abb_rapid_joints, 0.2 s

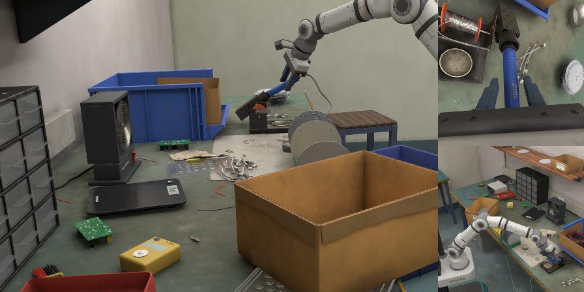R joints 31 37 70 1 40 -69, 709 -393 907, 47 -28 -84, 48 -72 51, 42. Torso joints 295. Camera 250 1390 1201, 36 -89 -27, -93 -36 -5
MoveAbsJ [31.4,36.9,69.6,1.0,40.4,-69.4], vmax, fine, tool0;
g_MoveTo 41.6;
Set_torso [295.5];

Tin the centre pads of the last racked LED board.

MoveAbsJ [31.4,38.1,69.0,1.0,39.6,-69.4], vmax, fine, tool0;
